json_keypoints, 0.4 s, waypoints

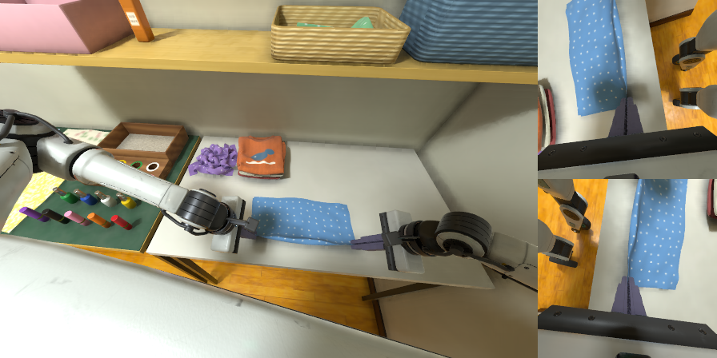R 377 -194 819, 16 32 -93, 97 14 21, 2. L 331 120 819, 24 -25 -94, -97 -14 -21, 2. Base. Head 14 52. Camera 143 18 1361, 60 15 -79, 24 -97 0
{"right": {"points": [357.2, -231.7, 930.8, 365.7, -195.1, 816.3, 387.4, -192.0, 821.1]}, "left": {"points": [302.2, 149.9, 931.6, 319.7, 118.4, 816.5, 341.4, 121.5, 821.2]}, "base": [0.0, 0.0, 0.000], "head": [0.245, 0.906]}

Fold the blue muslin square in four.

{"right": {"points": [351.7, -231.9, 929.7, 356.9, -195.5, 814.2, 389.1, -191.0, 822.0]}, "left": {"points": [296.2, 148.5, 930.1, 311.0, 116.8, 814.0, 343.3, 121.4, 821.7]}, "base": [0.1, 0.2, 0.001]}
